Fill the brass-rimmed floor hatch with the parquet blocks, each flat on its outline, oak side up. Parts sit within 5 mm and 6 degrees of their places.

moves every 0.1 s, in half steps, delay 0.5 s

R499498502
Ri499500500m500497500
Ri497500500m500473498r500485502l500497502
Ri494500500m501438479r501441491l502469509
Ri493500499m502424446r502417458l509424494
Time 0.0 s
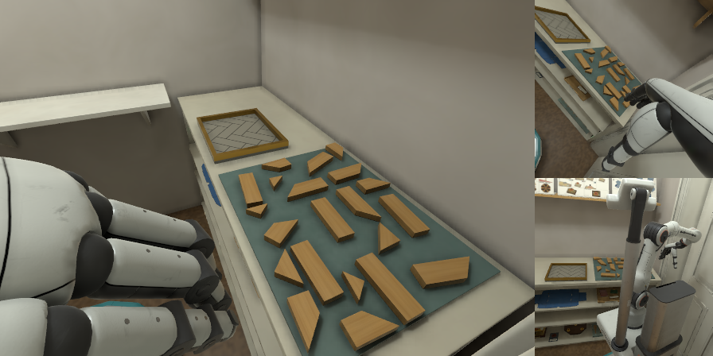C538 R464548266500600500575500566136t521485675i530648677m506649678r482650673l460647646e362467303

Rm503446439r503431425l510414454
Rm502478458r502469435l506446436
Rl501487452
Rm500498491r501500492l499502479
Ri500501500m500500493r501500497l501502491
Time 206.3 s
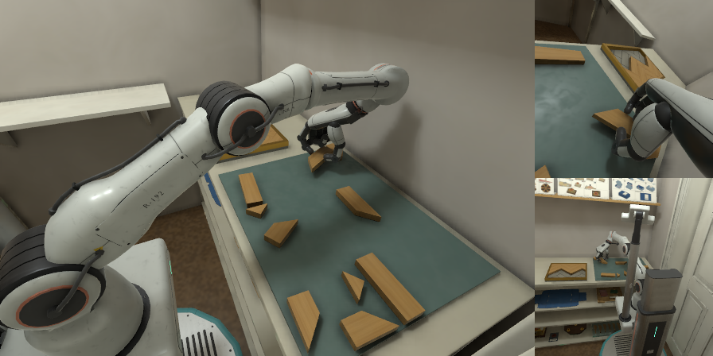C538 R540609422500600500424500565020t524537655i524596656m509562598r486558587l470557579e482541347

R496494500t501511497i502490496m500500497r500501498l501500498
R490488513500504500500
R481480529500510500500t501512496i502489495m500500498r500501498
R467474551500518500500
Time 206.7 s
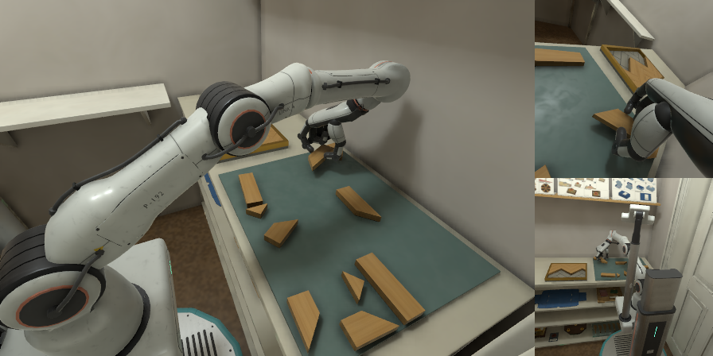C538 R540608422500600500424500565021t524537655i524596656m509563596r486559585l469558577e482541347

R455476570503524499500t501513495i502487495m500501498r500501498l500501499
R439484587503530499500
R432492593503536499500t501514495i502486495m500501498r500501498l500501498
R427496595504536500500
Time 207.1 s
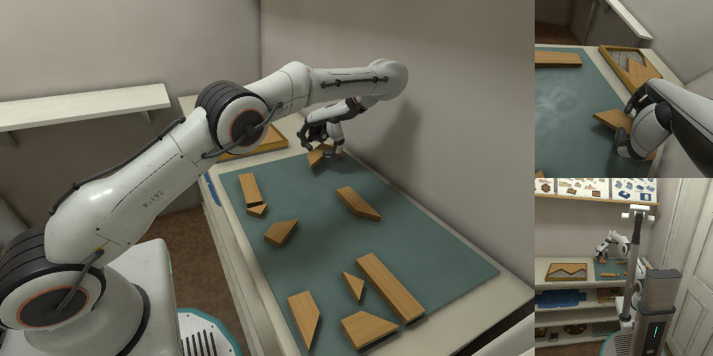C538 R538606426499600500427500568021t524538655i524596657m509563593r486560583l470558575e481540348

R420496596504536500500
R415496592504536500500
R413496587504536500500
R407496586504536500500
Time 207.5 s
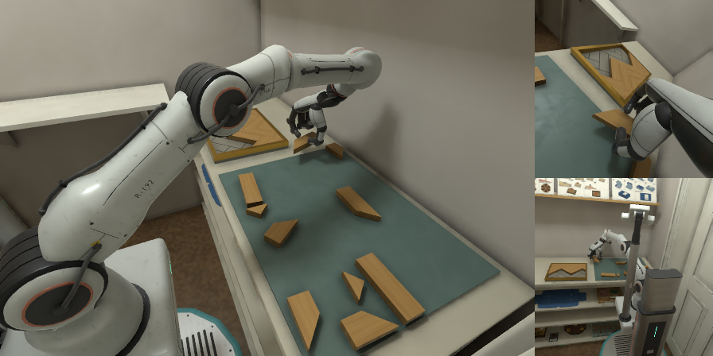C538 R524603446499600499446500584021t524538655i524596657m509564590r486561581l469559573e472532352

R400496586504538500500
R398496580504536500500
R393496576503536499500
R390498573503536499500
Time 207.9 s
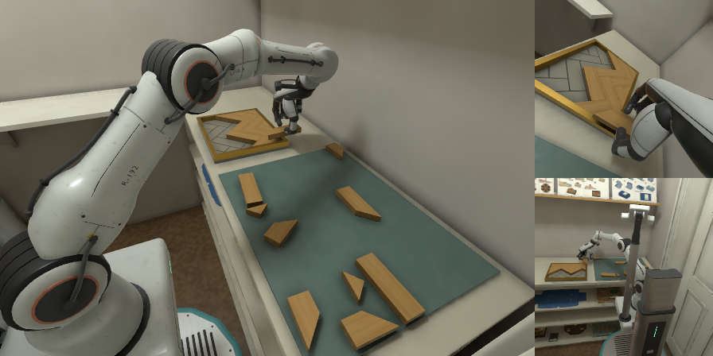C538 R506603466497600499471500596021t524538655i524596657m509564590r486561580l469559573e460525355

R387496571503536499500
R385496566503534499500
R384496561503534499500
R393498552503530499500
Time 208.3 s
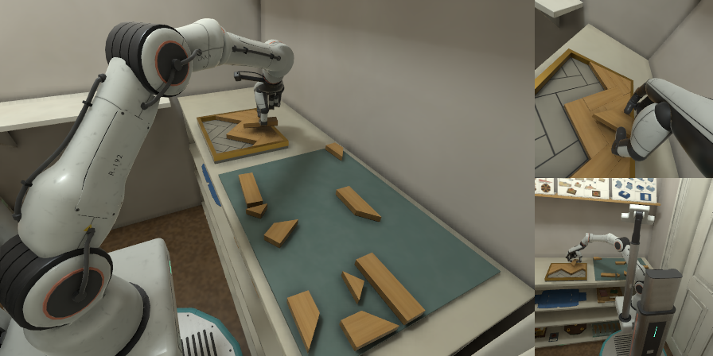C538 R487603482496600500495500600021t524538655i524596657m509564590r486561580l469559573e447521359

R398496545503528499500
R419502533503522499500
R440510522501516498500
R469514511500508500500
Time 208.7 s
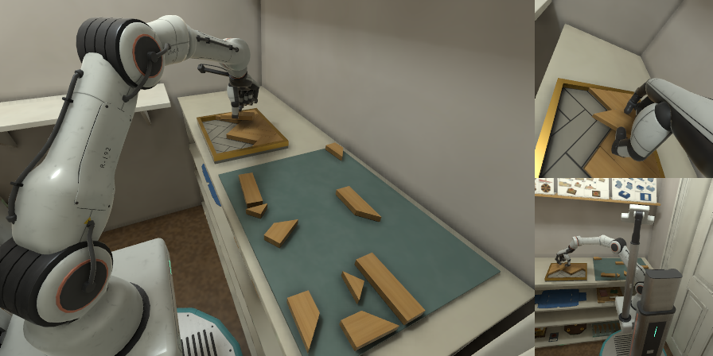C538 R463603497496600501521500598021t524538655i524596657m509564590r486561580l469559573e435520364

R488512502
R499508497
R501506498
R501502498
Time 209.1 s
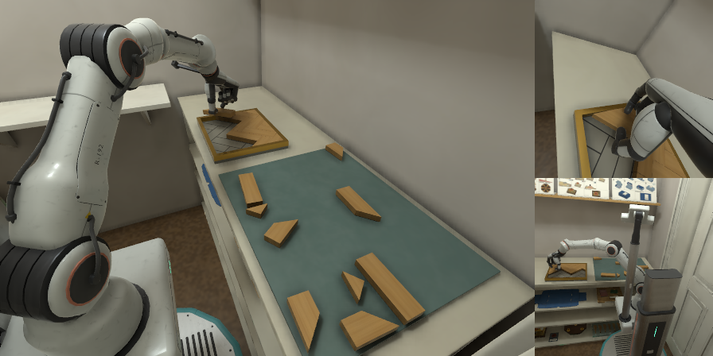C538 R445604505496600503538499593021t524538655i524596657m509564590r486561580l469559573e426523369

hold
hold
hold
R501500498502500501500
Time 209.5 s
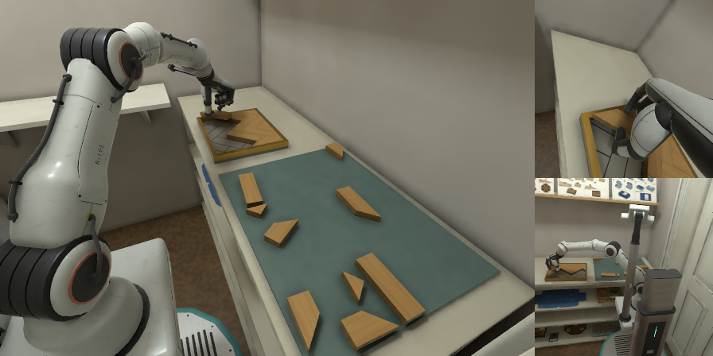C538 R444607506496600503538499592021t524538655i524596657m509564590r486561580l469559573e425524370

R501502498503498503500
R499504497
R499506497501500503500
R499510497
R499514497
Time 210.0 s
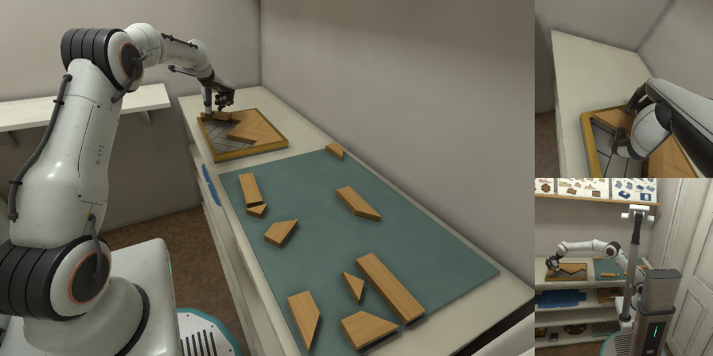C538 R444607506496600503538499592021t524538655i524596657m509564590r486561580l469559573e425524370

R499514497
R499514497
R498510499
R497506501
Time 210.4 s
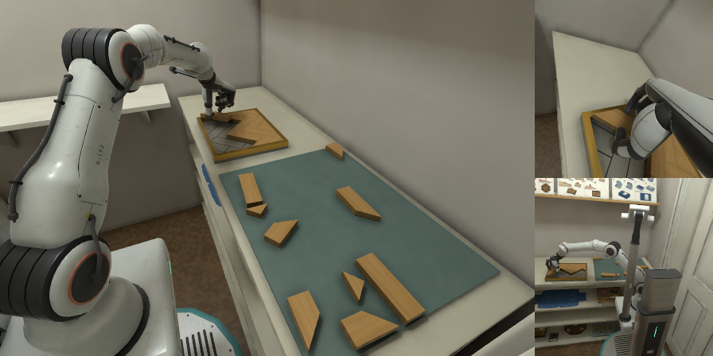C538 R444609506494600504538499593021t524538655i524596657m509564590r486561580l469559573e426524370

R497500501
hold
hold
R498498499t500511497i501489496m500500499r500500499
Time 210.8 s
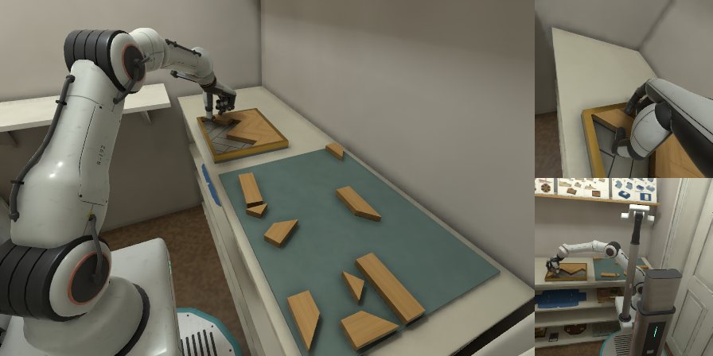C538 R444613506494600504538499593021t524538655i524596657m509564590r486561580l469559573e426525370

Rt500504499i500496499m500500499
Rt500499500i500501500m500500501r500500501
Ri500502500m500500501r500500501
Rt500498500i500503500
Rt500497500i500504500m500499503r500499502l500499502
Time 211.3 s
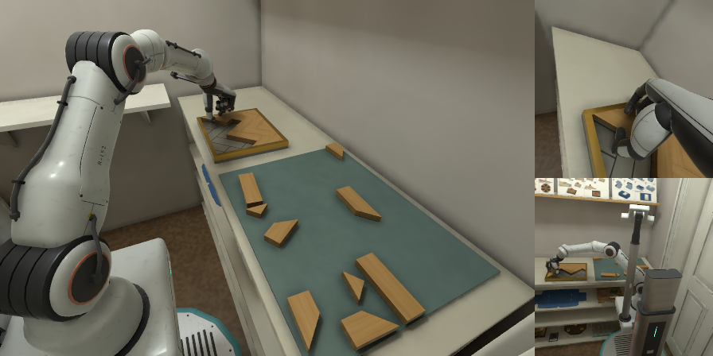C538 R443613506494600504538499593021t524537655i524596657m509564590r486561580l469559573e426526371

Rm500498507r500497504l501498505
hold
Rr500499503
Rl500500501
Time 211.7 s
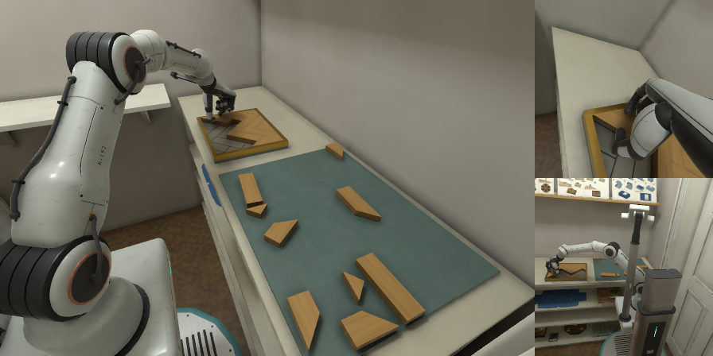C538 R443613507494600504538499593023t524537655i524597657m509564590r486561581l469559573e426526371

R499496497
R499486497
R499472497m500500502r500500502l501499502
R501458498m500500505r500500503l500500502
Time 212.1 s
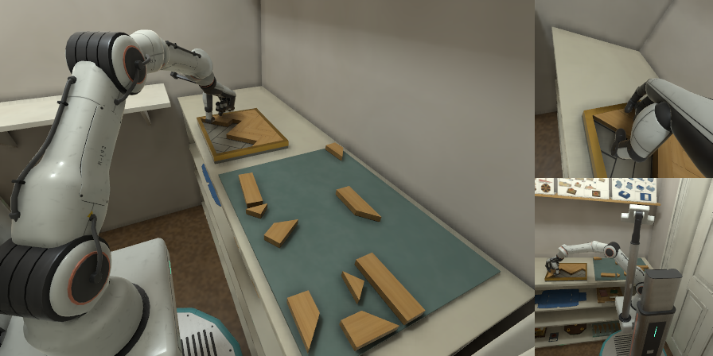C538 R443613507494600504538499593026t524534655i524600657m509562597r486558585l469557577e426526371

R503450497m500500506r499501504l500500502
R518452493500506500500m500500505r499500503l500500502
R538462488499512502500t499498500i499501500m500500503r500500503l500500502
R567478485499520502500t495493509i497507510m500500502l501500502
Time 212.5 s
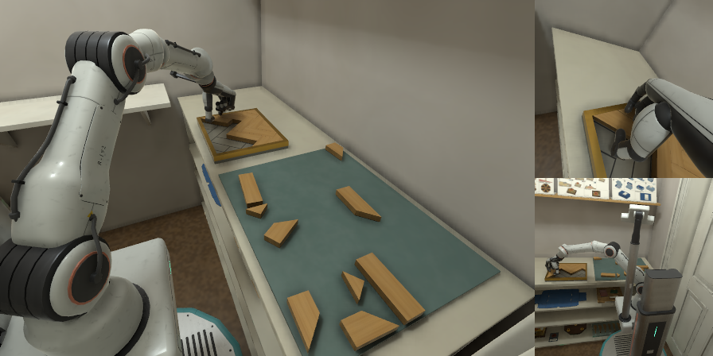C538 R443611506494600504538499593026t524534655i524600657m509562597r486558586l469557578e426525370

R590492478497530503500t497490517i498512521r500499502l501500502
R611498469497538503500t499491518i499507517r500499502
R620498464497540503500t503495511l500499502
R625498458497540503500t501498504i500501502r500499501
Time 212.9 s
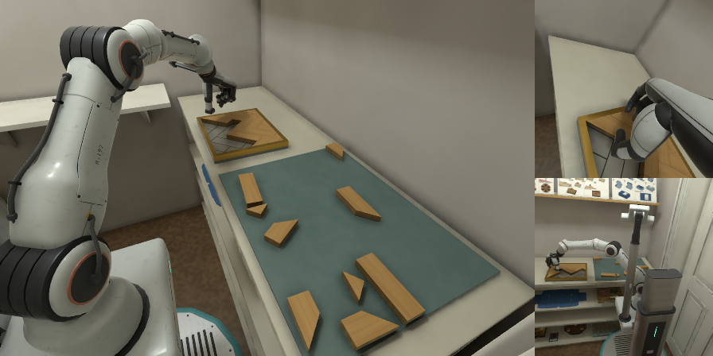C538 R448602505493600504542499591026t524533655i524601657m509562604r486559591l469557581e427523368

R623500452496540500500t502498501
R623498446496542500500t501499500
R619496445496544500500t499498500l501500500
R617498439495544502500t498499501
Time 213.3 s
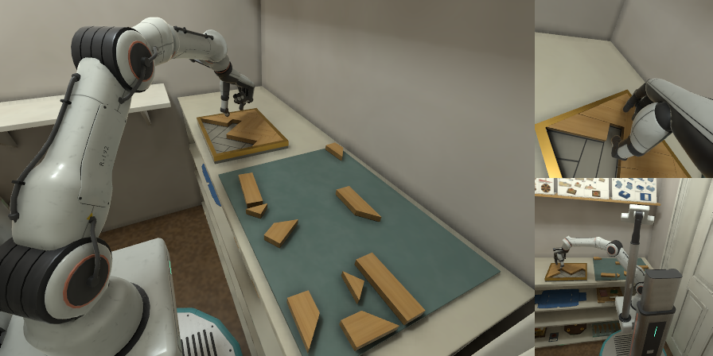C538 R470601500492600504564502577043t522522675i521611677m509562605r486558593l470556583e433524368

R614498438493542501500
R612498433493540501500
R609498429493540501500
R607500422493542501500
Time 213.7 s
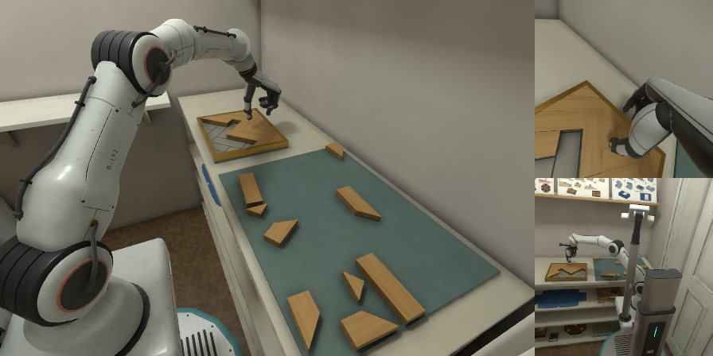C538 R497601489491599505585506553046t523521676i521613678m509562605r486557594l469556584e441525367

R601500421493542501500
R601498417493542501500
R597498415493542501500
R587498420495538502500
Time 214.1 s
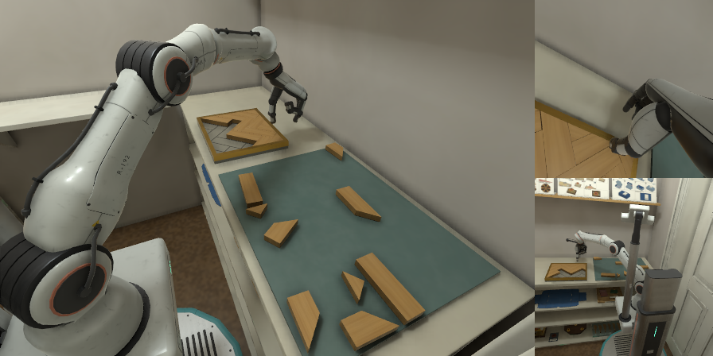C538 R522601475489599504597510523047t521520677i521613678m509562605r486557594l470556584e450530367

R573500427495532502500
R553504442495524502500
R532508461496516500500
R516508478496508498500
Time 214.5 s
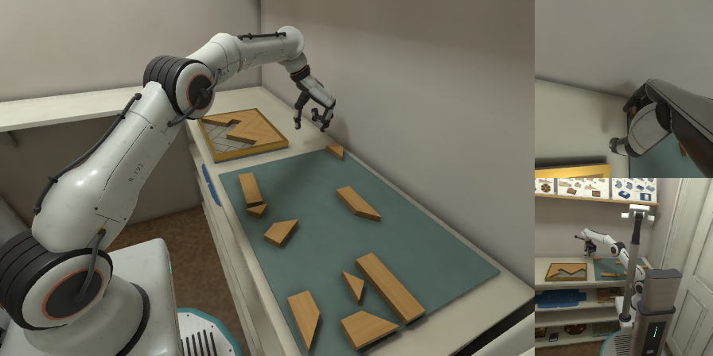C538 R544601458488599504599512492047t521520677i521613678m509562605r486557594l470556584e459537367

R504506491
R497506497
R496504498
R499500497
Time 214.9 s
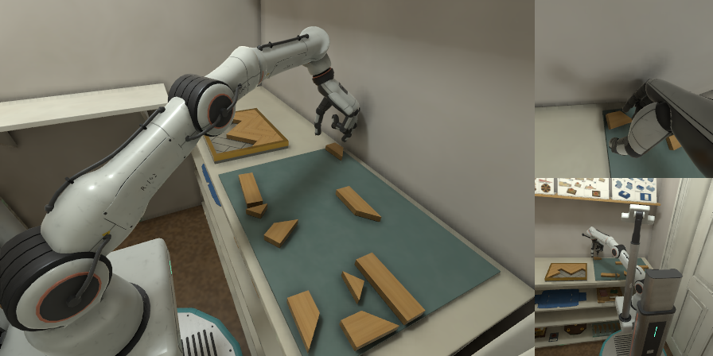C538 R556602446488599504595513473047t521520677i521613678m509562605r486557594l470556584e466544366

hold
hold
hold
hold
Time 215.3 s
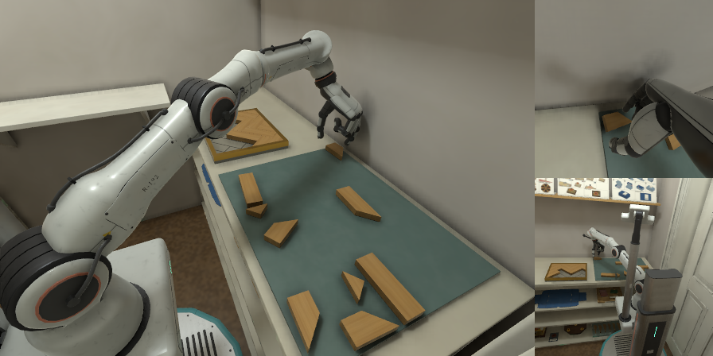C538 R557603445488599504595512471047t521520677i521613678m509562605r486557594l470556584e467544366

R497496497
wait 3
R502498496
R505500493
R507504494
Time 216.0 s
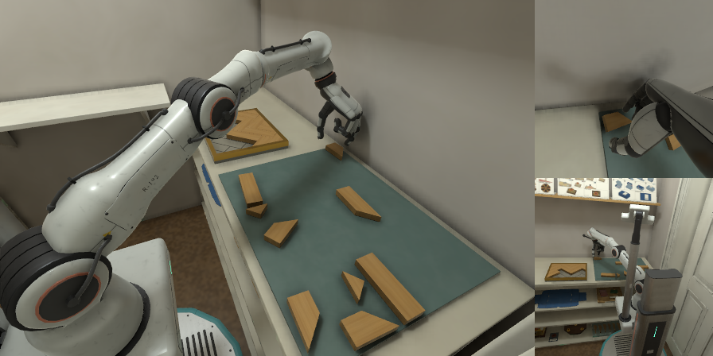C538 R557603445488599504595512471047t521520677i521613678m509562605r486557594l470556584e467544366

R506510496
R503516497
R502520496
R499518497
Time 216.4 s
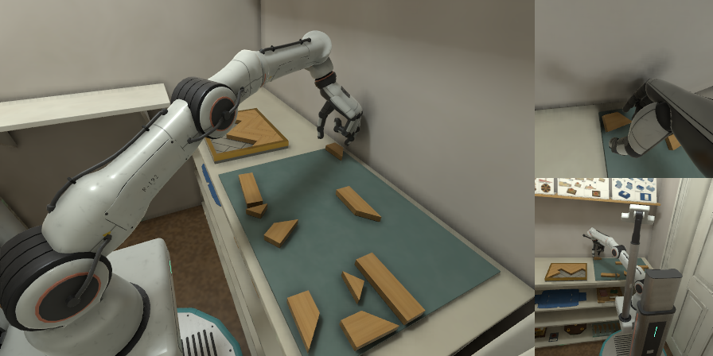C538 R557603444488599503595512471047t521520677i521613678m509562605r486557594l470556584e467544366

R499514497
R499506497
R497504497
R494500498
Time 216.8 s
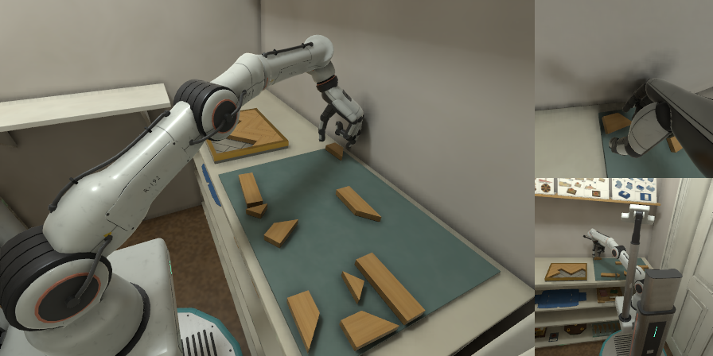C538 R559607444488599503595512471047t521520677i521613678m509562605r486557594l470556584e468545366

R489498500
R481496503
R474496504
R471496507
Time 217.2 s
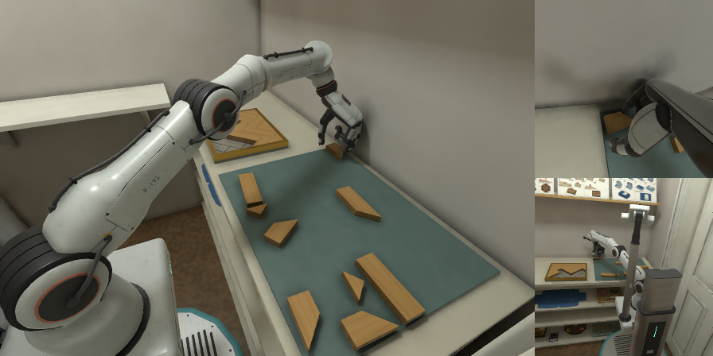C538 R558610444488599503595512471047t521520677i521613678m509562605r486557594l470556584e467544366

R469498506
R470498504
R472498505
R481496503
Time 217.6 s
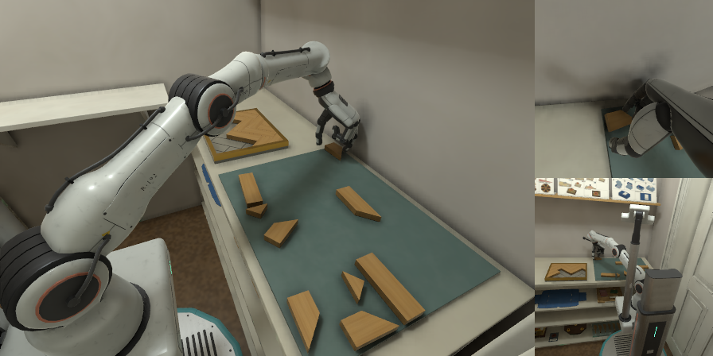C538 R555609445488599504595512472047t521520677i521613678m509562605r486557594l470556584e465541365

R487496501
R492490499
R496482498t500501498i500497495
R499476497t501506491i501492485
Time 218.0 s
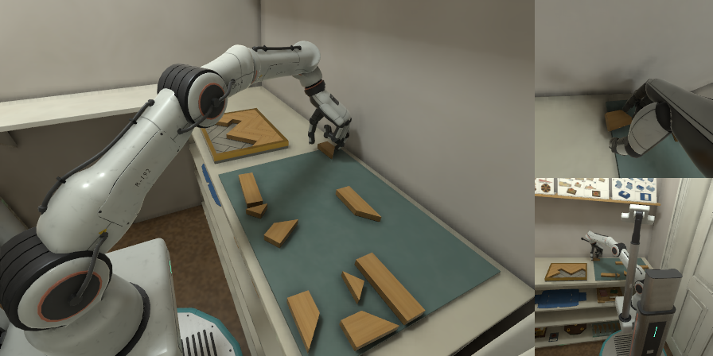C538 R549609447489599504595512472047t521520677i521613678m509562605r486557594l470556584e462537365

R499478497t501511483i502489480
R499486497500494500500t501507484i502492485
R501494498501486498500t500502491i501497493
R501496498502474494500t501503493i500502502
